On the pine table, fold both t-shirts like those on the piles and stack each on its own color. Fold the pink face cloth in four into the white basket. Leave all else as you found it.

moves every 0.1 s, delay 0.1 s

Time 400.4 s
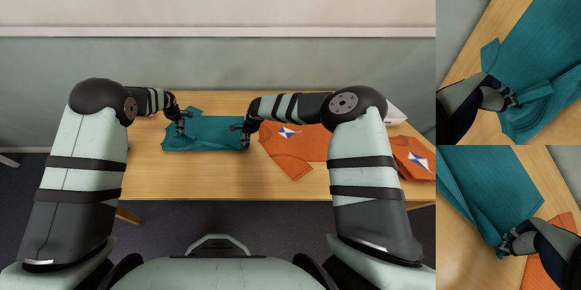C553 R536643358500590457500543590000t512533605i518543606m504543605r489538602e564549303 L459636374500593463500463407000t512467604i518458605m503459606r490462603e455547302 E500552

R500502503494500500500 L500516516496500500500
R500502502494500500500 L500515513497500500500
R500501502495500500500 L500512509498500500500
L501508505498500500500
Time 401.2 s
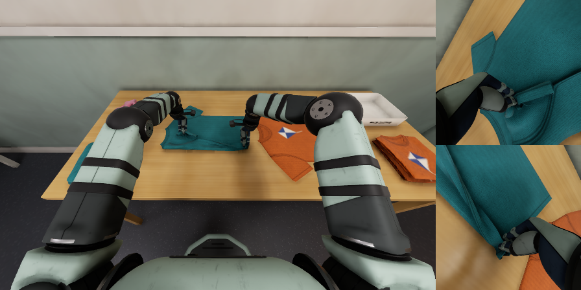C553 R535644359500587450500550587000t512533605i518543606m504543605r489538602e560553305 L459643380500590457500457410000t512467604i518458605m503459606r490462603e454564308 E500552

hold
L500500499
hold
R501499498
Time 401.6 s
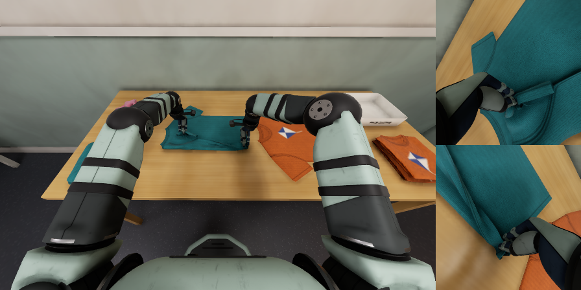C553 R535644359500586450500550586000t512533605i518543606m504543605r489538602e560553304 L459643380500591458500458409000t512467604i518458605m503459606r490462603e454564308 E500552

hold
hold
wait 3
R500499500t506540474i497476486m500490493r500502501 L500499500t507462476i496523487m502511493r500497500
R500499501501500500500t503518491i499494496m500503498r500508501 L500498501501500499500t503482491i499504497m501497498r499491501
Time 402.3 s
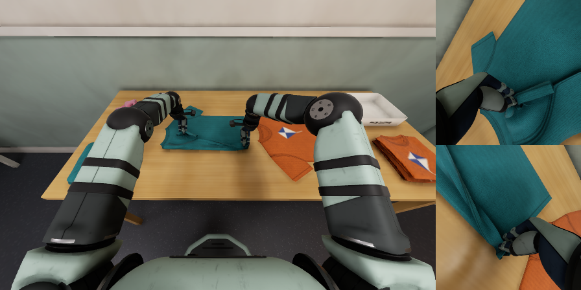C553 R535644359500586450500550586000t513533605i518543606m506543605r489539603e560553305 L459643380500591458500458409000t512467604i518458605m503459605r490461602e454564308 E500552

R500499502502500500500t500490499i500514500m499516500r498520501 L499499502t501509500i500484501m500482500r499476501
R500499502502500500500t500479500i499521500m499517500r500525500 L499498502502500500500t501520500i499479500m500478500r499478500
R501498503502500500500t500475500i499522498m498519500 L500499502t501525501i499478499m501481500r500484499
R501498503t500483500i499514499m499512500r501511499 L501498502t500517501m501488500r501491499
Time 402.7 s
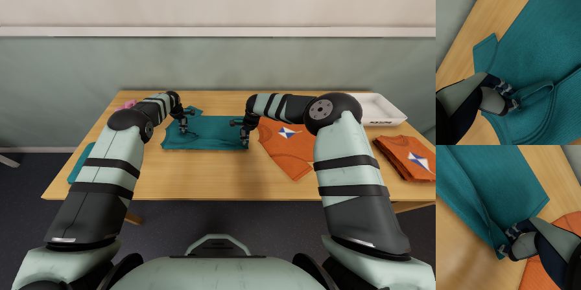C553 R536644361500588452500548588036t513515604i517564605m504563605r489564603e560553305 L459643382500591459500459409035t513485604i518437605m503437605r489438603e454565308 E500552

R500498503502500500500t500494500i500504499m499506500 L500499502501500500500t500506500i500495499m501495500r501495499
R499499502 L500498502502500500500
R500498502502500500500t500501500 L500499501
R500498502502500500500 L500498501501500500500r500499500
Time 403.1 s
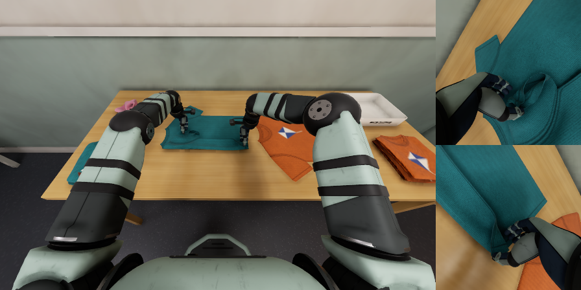C553 R536643362500589454500546589042t513512604i518566605m503566605r489566602e560553305 L459643384500592461500461408041t513487604i518434605m504434605r489434602e454567308 E500552

R501498503502500500500t500501500 L500499502501500500500
R500499503 L500499502502500500500
R500499501501500499500 L500499500
hold
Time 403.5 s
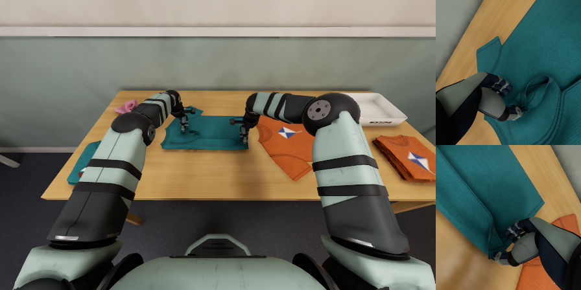C553 R535643364500590456500544590041t513513604i518566605m503566605r489566602e559554305 L459643385500593462500462407041t513487604i518434605m504434605r489434602e454568308 E500552

hold
hold
hold
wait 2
L500498496
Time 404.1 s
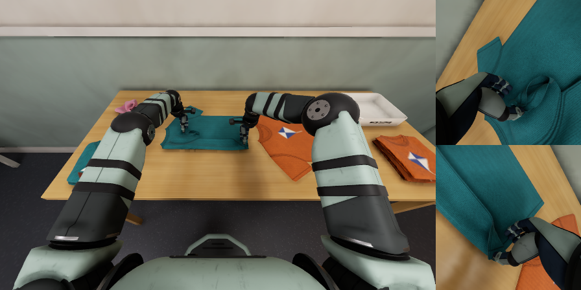C553 R536643364501590456500544590041t513513604i518566605m503566605r489566602e559553305 L459642385500593463500463407041t513487604i518434605m504434605r489434602e454568308 E500552

hold
hold
hold
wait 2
R500499497503500500500 L501498496502500500500
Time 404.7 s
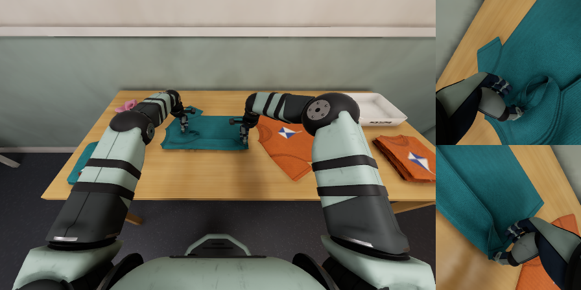C553 R536643364500590456500544590041t513513604i518566605m503566605r489566602e559553305 L459642385500593463500463407041t513487604i518434605m504434605r489434602e454567308 E500552

R500497494505500501500 L501497493504500500500
R500495490509500501500 L503495489508500500500
R499495488512500500500 L504495487511500500500
R498496487515500500500 L504496486513500500500
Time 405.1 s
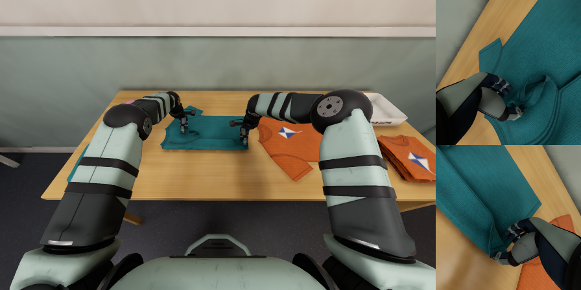C553 R536642362500593465500535593041t513513604i518566605m503566605r489566602e565548302 L460641382500595470500470405041t513487604i518434605m504434605r489434602e456555305 E500552

R499497488516500501500 L502498487513500500500
R499499490516500501500 L502500489514500500500
R498502491516500500500e511498497 L503501490514500500500
R499504492516500500500 L503504491514500500500
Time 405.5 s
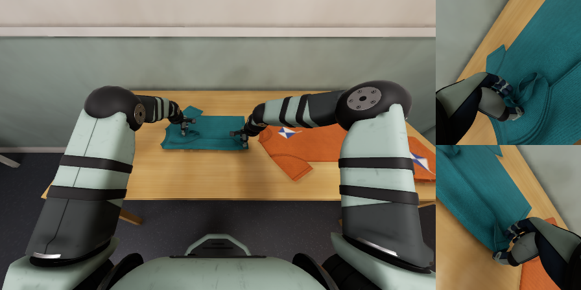C553 R535642359499599486500514599041t513513604i518566605m503566605r489566602e570544299 L461641379500599489500489401041t513487604i518434605m504434605r489434602e458546302 E500552

R499506492516500500500 L502506492514500500500
R499505494516500500500 L501506494514500500500
R499504496514500500500 L501504496513500500500
R500501503509501500500 L500502502509500499500
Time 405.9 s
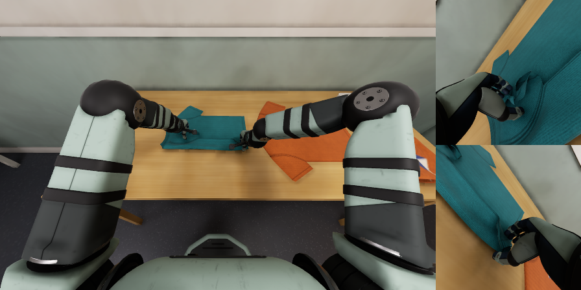C553 R534644357500600509500491600041t513513604i518566605m503566605r489566602e571546300 L462644377500600509500509400041t513487604i518434605m504434605r489434602e460545301 E500552

R501500511505500500500 L500500509504500500500
R502499519 L498499516502500500500
R504498523502500500500 L499499519502500500500
R504498524 L499499520
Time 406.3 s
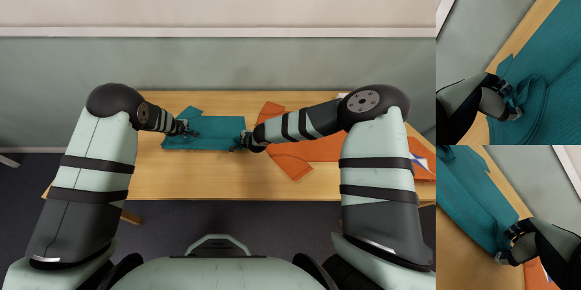C553 R535644363500599516500484599041t513513604i518566605m503566605r489566602e571548301 L462644382500599516500516401041t513487604i518434605m504434605r489434602e459549303 E500552

R503499521 L499499520501500500500
R503499520501500500500 L498499521
R503500519 L498499522
R503500519 L498499523
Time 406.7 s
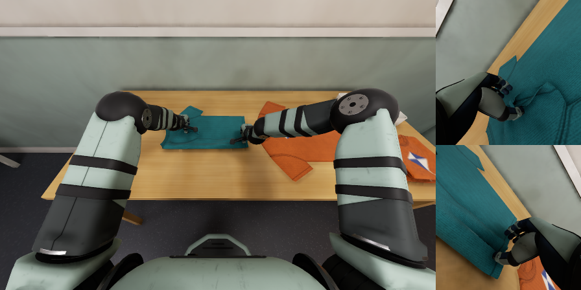C553 R537644372500598517500483598041t513513604i518566605m503566605r489566602e570551302 L461644391500599517500517401041t513487604i518434605m504434605r489434602e458555305 E500552

R503501518 L498500522
R502500516 L498500520
R502500513 L499499516
R501496511500500500500 L500496512500500500500
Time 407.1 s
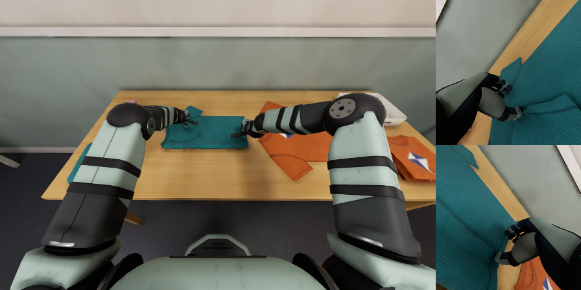C553 R538645379500598517500483598041t513513604i518566605m503566605r489566602e568554304 L460644400500599517500517401041t513487604i518434605m504434605r489434602e457563307 E500552

R501491509499500500500 L500492509499500500500
R500485507498500500500 L500486506
R500481505498500500500 L500482503499500500500
R500482503 L500483501499500500500
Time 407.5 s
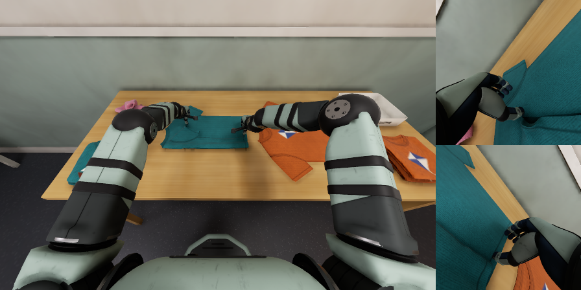C553 R538640384500599515500485599041t513513604i518566605m503566605r489566602e567552303 L461639404500599515500515401041t513487604i518434605m504434605r489434602e456564307 E500552

R500487501499500500500 L500488500499500500500
hold
hold
hold
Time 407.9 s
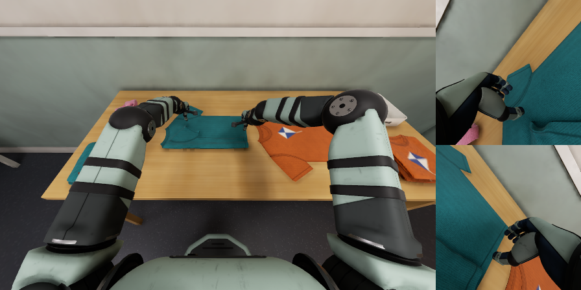C553 R538637384500599514500486599041t513513604i518566605m503566605r489566602e567551303 L461637405500599514500514401041t513487604i518434605m504434605r489434602e456563307 E500552

hold
hold
L500498498 B506500500
B516500500
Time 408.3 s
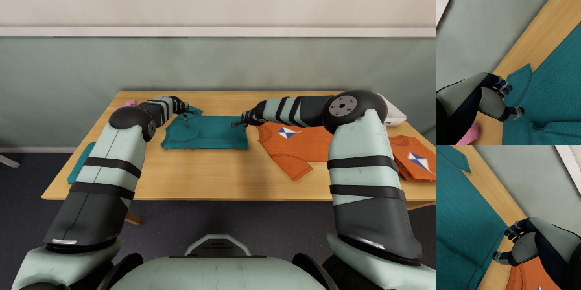C553 R538636385500599514500486599041t513513604i518566605m503566605r489566602e567551303 L461636405500599515500515401041t513487604i518434605m504434605r489434602e456563308 E500552

B527500500
B536500500
B542500500
B545500500
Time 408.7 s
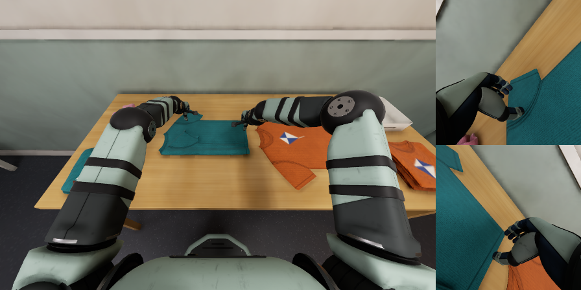C553 R538637385500599514500486599041t513513604i518566605m503566605r489566602e567551300 L461637405500599514500514401041t513487604i518434605m504434605r489434602e456564305 E500552

B544500500
B540500500
B533500500
B524500500
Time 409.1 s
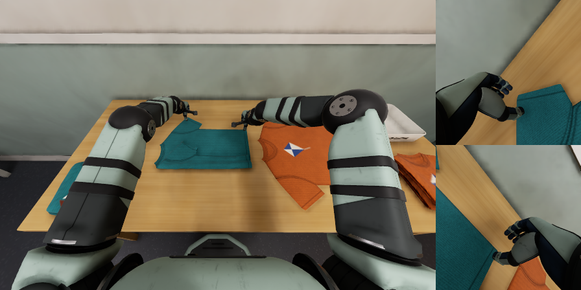C553 R538637384500599514500486599041t513513604i518566605m503566605r489566602e567550302 L461637404500599514500514401041t513487604i518434605m504434605r489434602e456563306 E500552

R500497497 B513500500
hold
hold
hold
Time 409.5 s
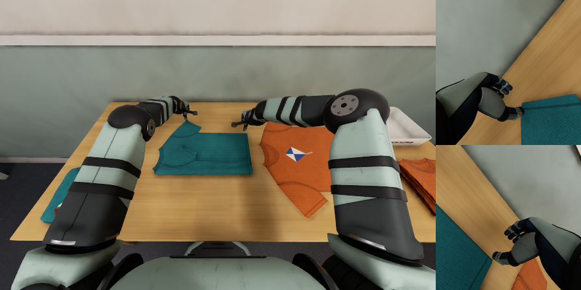C553 R538636384500599514500486599041t513513604i518566605m503566605r489566602e567550303 L461636404500599514500514401041t513487604i518434605m504434605r489434602e456562308 E500552

hold
hold
hold
hold
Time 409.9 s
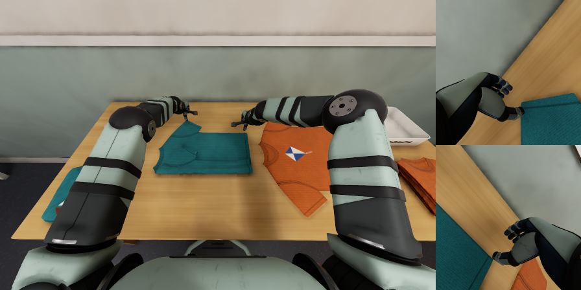C553 R538637384500599514500486599041t513513604i518566605m503566605r489566602e567551302 L461637404500599514500514401041t513487604i518434605m504434605r489434602e456563307 E500552

hold
hold
hold
R500501497499500500500t500502500i500499500m500498500r500498500 L501501497499500500500t500498500i500502501m500502500r500502500
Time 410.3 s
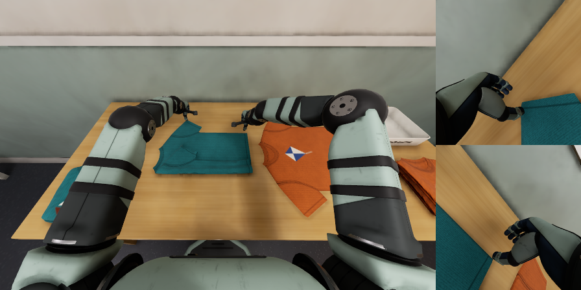C553 R538636384500599514500486599041t513513604i518566605m503566605r489566602e567550303 L461636405500599514500514401041t513487604i518434605m504434605r489434602e456563307 E500552

R499503494498500500500t500505500i500496500m500495500r500495500 L503502495498500500500t500495500i500504501m500505500r500505500
R499505490496500500500r500495500 L506504492496500500500i500505500
R499507488494500500500t500504500i500496500m500495500r500495500 L507506491494500500500t500495500i500505500m500505500r500505500
R499510489493500500500t500503500i500496500 L507509492493500500500m500501500
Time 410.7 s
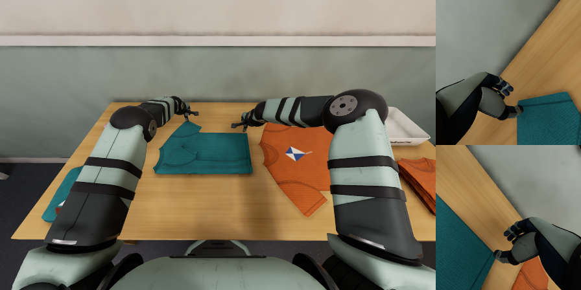C553 R538639381499600507500493600031t513518604i518562605m503561605r489560602e567550303 L463639402500600507500507400030t513482604i518440605m504440605r489439602e457563307 E500552

R499513490493500499500t500509498i500496499 L505511493493500500500t501482496i500510498m500505499
R499514492495500499500t499500500i500501500 L504513495495500500500t500499500i500501500m500501500
R499513495497500500500t500501500i500500501 L502512496497500500500
R500510496t501514496i500492499m500495499 L501509497
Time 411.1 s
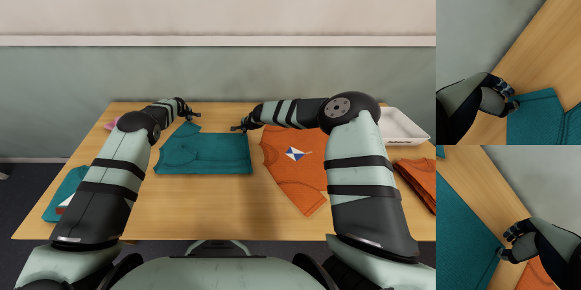C553 R537645378500600500500500600027t513521604i518560605m503559605r489559602e566553304 L464644400500600501500501400024t513478604i518442605m504441605r489441602e458568308 E500552

R501507497t500499500i500500501m500500501 L500506497499500500500
Rt500501500i500499500m500499500
R500500499t499491502i500504501m500502501
Ri500501500m500501500
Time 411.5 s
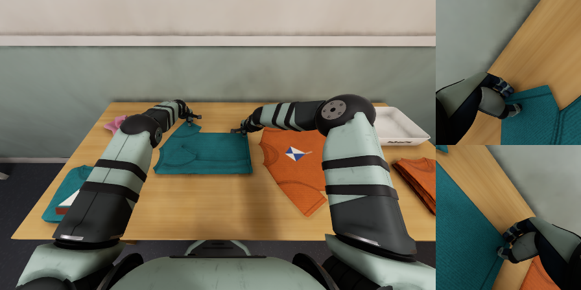C553 R537647377500600501500499600022t513523604i518558605m503558605r489559602e566554304 L464646400500600500500500400027t513480604i518441605m504441605r489441602e458570308 E500552

hold
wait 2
R500500499 L500500498
R500502499 L500501498
R500503499 L500502498
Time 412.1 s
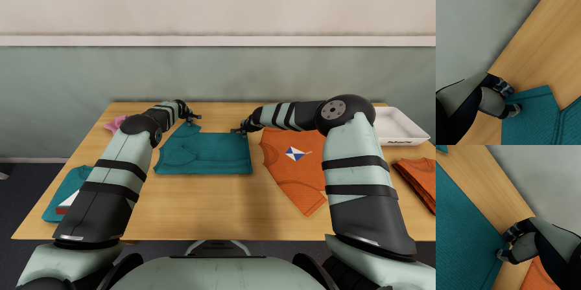C553 R537647378500600501500499600027t512520604i518559605m503559605r489559602e566554304 L464646400500600500500500400027t513480604i518441605m504441605r489441602e458570308 E500552

R500503499 L500503498
R500502499 L500503498
R500503499 L500504498m499500500
R500503499
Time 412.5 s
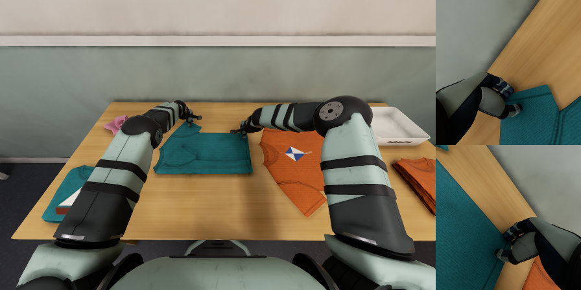C553 R537648378500600501500499600027t512520604i518559605m503559605r489559602e566555305 L464647401500600501500501400027t513481604i518441605m504441605r489441602e458571309 E500552

R500504499 Lt500499500
R500504499499500500500 Lm500499501
hold
hold
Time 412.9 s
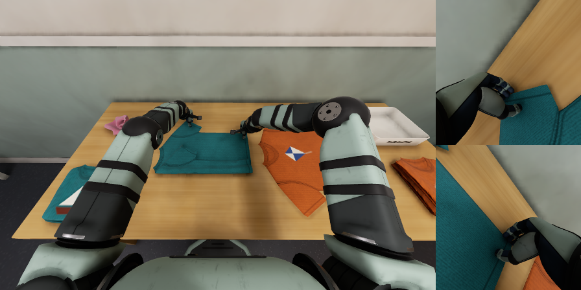C553 R537648378500600500500500600027t512520604i518559605m503559605r489559602e566556306 L465647401500600501500501400027t513481604i518441605m503442605r489441602e458572309 E500552

Rt501501500i500499500m500498500r500498500 Lt500498500i500502500m500501500r500502500
Rt501505500i500495500m500495500r500495500 Lt500495500i500505500m500504500r500505500
Rr500495500 L499505498i500505500
Ri500495500m500495500r500494500 Lt500495500i500506500m500504500r500505500
Rt500504500i500495500m500495500r500494500 Lt500495500i500506500m500504501r500505500
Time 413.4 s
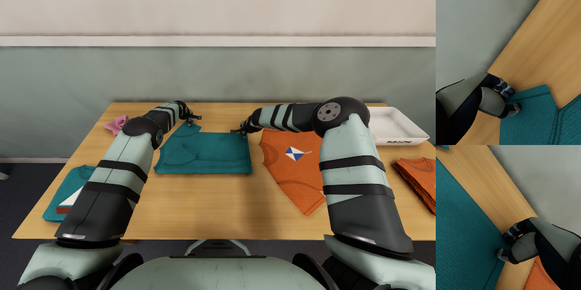C553 R537648378500600500500500600020t512522604i518555605m503555605r489555602e565556306 L464647401500600501500501400021t513478605i518446606m503445605r489445602e458572309 E500552

R500503500t500504500i500495500m500495500r500494500 Lt500495500i500506500m500504501r500505500
Rt500504500i500495500m500495500r500494500 L500505498t500494500i500506500m500504501r500505500
Rt500505500i500495500m500495500r500494500 Lt500494500i500506500m500505500r500505500
Rt500505500i500495500m500495500r500494500 Lt500494500i500506500m500505500r500505500
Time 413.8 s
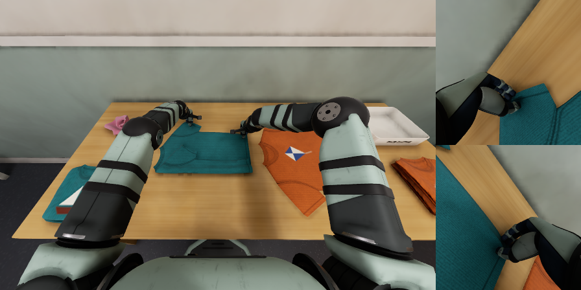C553 R537648378500600500500500600013t512524605i518549605m503549605r489548603e565556306 L464647401500600501500501400011t512475605i518452606m503450605r489451602e458572309 E500552

Rt500506500i500494500m500495500r500494500 L500504498t500493499i500507499m500505500r500505500
Rt500506500i500494500m500495500r500494499 Lt500492499i500507498m500505500r500505500
Rt501507500i500494499m500495500r500495499 Lt500492499m500505500r500505500
Rt501507499i500494498m500494499 Lm500505500r500505500
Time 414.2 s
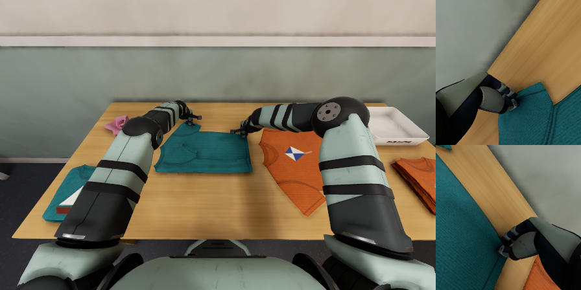C553 R537648379500600500500500600003t512528605i518544606m503543606r489541602e565556306 L465647401500600500500500400000t512470605i518459605m503456605r489457602e458572309 E500552

Rt501511497i499494498m500497499 L499505498t501498499m500505500r500504500
Rt503528488i498484493m501492496 Lt502488496i499505498m500502499
R500503499t506541475i497476486m501488492 Lt504471487i497515493m501506496
Rt508543471i497473484m501487492 Lt507458474i496523487m501510493
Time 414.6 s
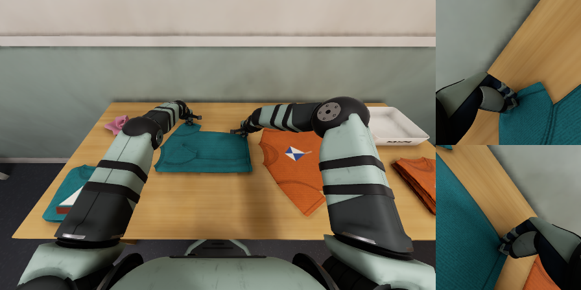C553 R537648379500600500500500600000t512531605i517541605m504541605r489538602e565556306 L465647401500600500500500400000t512469605i518459605m503460605r489461602e458572309 E500552

Lt508456470i496525484m501511492
R501503499 L500504498i495526484m501512492
Rm501486491 Lm501513492
Rt508541472 Li496526484
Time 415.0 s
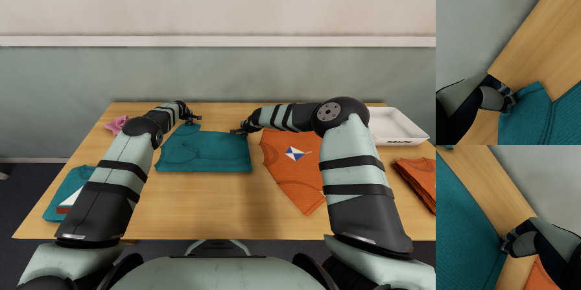C553 R537648378500600500500500600000t511533604i518540605m504541605r489538602e565556306 L465647401500600500500500400000t511462603i518459605m503461604r489462602e458571309 E500552

R501504498
L499504498
R501503499 Lt508464473m501509494
hold
R501504499
